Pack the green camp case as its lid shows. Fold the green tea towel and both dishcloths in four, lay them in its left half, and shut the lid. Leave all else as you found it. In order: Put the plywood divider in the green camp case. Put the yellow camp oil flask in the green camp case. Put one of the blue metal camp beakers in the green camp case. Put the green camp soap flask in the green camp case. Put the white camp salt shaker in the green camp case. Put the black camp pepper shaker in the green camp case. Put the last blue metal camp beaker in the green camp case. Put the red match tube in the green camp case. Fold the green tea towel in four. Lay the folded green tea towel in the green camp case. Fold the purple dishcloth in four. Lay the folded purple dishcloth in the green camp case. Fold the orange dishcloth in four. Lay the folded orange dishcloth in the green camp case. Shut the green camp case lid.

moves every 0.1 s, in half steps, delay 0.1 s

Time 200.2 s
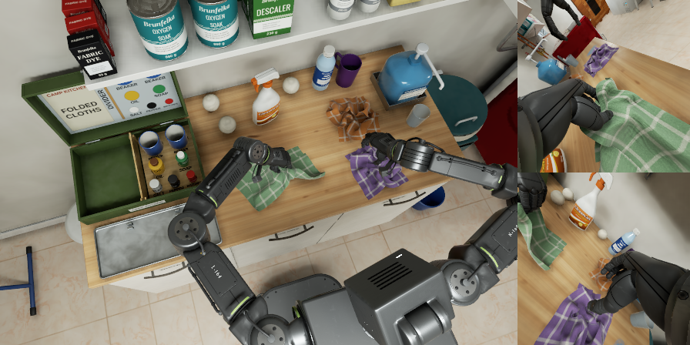C569 R589751365498600503458497590053t513507605i518572606m503572605r489573602l476574592e670706313 L520773360502600500402502478000t517464602i517445604m502458608r490460603l477459592e460719293

hold
hold
hold
L499496498
L499490498
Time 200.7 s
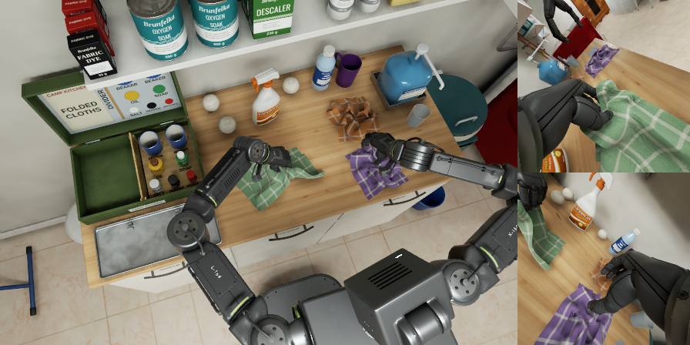C569 R589751365498600503458497590053t513507605i518572606m503572605r489573602l476574592e670706313 L520772360502600500402502478000t517464602i517445604m502458608r490460603l477459592e460719293

L499482498
L499472496
L499464496
L499460498
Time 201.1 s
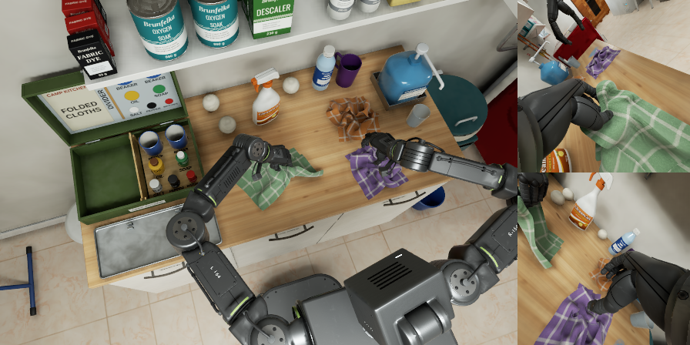C569 R589751365498600503458497590053t513507605i518572606m503572605r489573602l476574592e670706313 L520768360502600500402502478000t517464602i517445604m502458608r490460603l477459592e460718293

L501460497
L501460497
L499460498
L499464496
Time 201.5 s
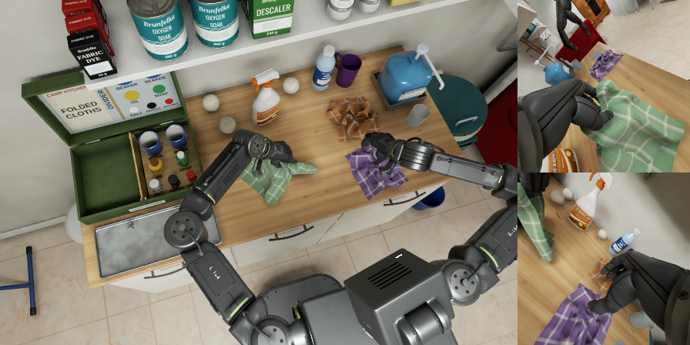C569 R589751365498600503458497590053t513507605i518572606m503572605r489573602l476574592e670706313 L520761360502600500402502478000t517464602i517445604m502458608r490460603l477459592e459715293

L499468496
L499474496
L499480498e504484505
L499488498
